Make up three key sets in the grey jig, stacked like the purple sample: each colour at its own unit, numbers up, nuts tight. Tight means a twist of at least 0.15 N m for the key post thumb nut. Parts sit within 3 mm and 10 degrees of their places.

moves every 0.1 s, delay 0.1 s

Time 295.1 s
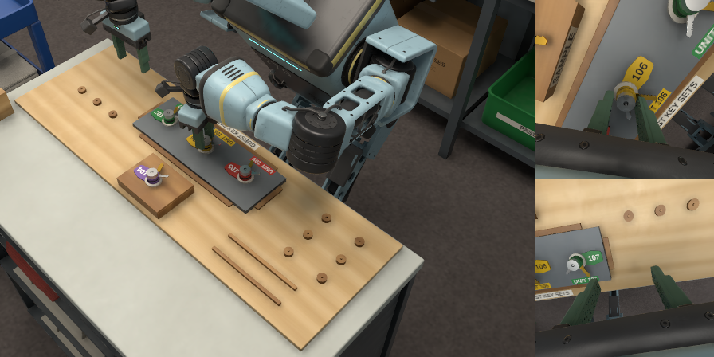C550 R421740543500600500423500564070e396709612 L464763502499600502536499593030e522707449

L500500501500444500500e502488503
L500500500500444499500
L500500500501445499500
L500500500501445500500e503486504
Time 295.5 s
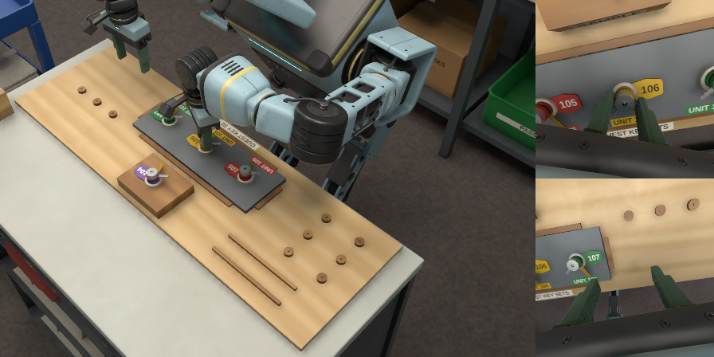C550 R421740543500600500423500564070e396709612 L464763502499600501454499589030e523702451

L500500500500444500500
L500499501500444499500
L500500501500444499500
L500500500500448500500
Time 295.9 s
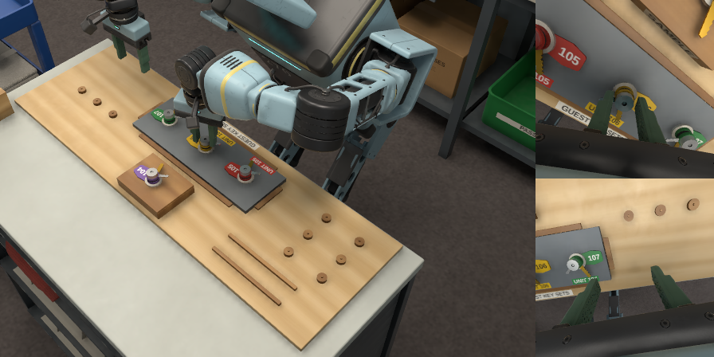C550 R421740543500600500423500564070e396709612 L464763502499600502403499525030e524697453

L500500500500468500500
L500500500500489500500
L500500500
hold
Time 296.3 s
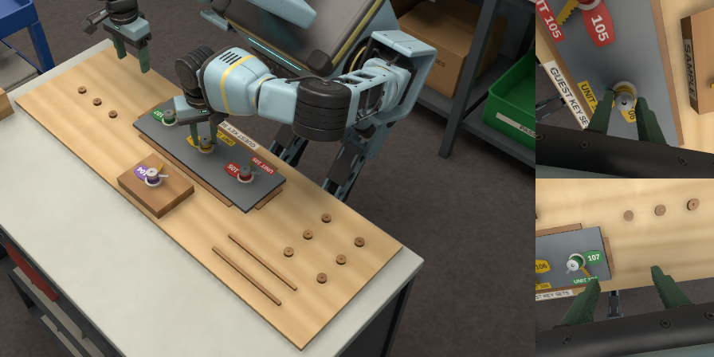C550 R421740543500600500423500564070e396709612 L464763502499600501403499475030e524693454

L500500500500500500489
hold
L500500500
hold
